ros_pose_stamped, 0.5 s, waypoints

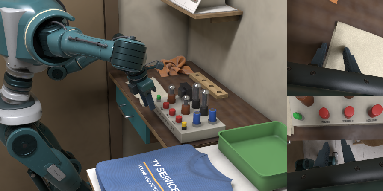R 367 -253 885, 34 3 -94, 7 -100 -1, 29. L 523 140 818, 46 -7 -89, -9 -100 4, 40. Base. Camera -286 -1537 1567, 40 82 -41, 90 -44 -1
right_pose: {position: {x: 0.3667, y: -0.2534, z: 0.8848}, orientation: {x: -0.985, y: -0.035, z: -0.171, w: 0.011}}
right_gripper: {position: 0.0285}
left_pose: {position: {x: 0.5233, y: 0.1395, z: 0.8176}, orientation: {x: 0.970, y: -0.039, z: 0.236, w: 0.029}}
left_gripper: {position: 0.0400}
base: {forward: 0.0000, left: 0.0000, turn_left: 0.000}

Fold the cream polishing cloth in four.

right_pose: {position: {x: 0.3666, y: -0.2534, z: 0.8849}, orientation: {x: -0.985, y: -0.035, z: -0.171, w: 0.011}}
left_pose: {position: {x: 0.5225, y: 0.1363, z: 0.8132}, orientation: {x: 0.970, y: -0.040, z: 0.237, w: 0.025}}
left_gripper: {position: 0.0300}
base: {forward: 0.0000, left: -0.0001, turn_left: 0.000}
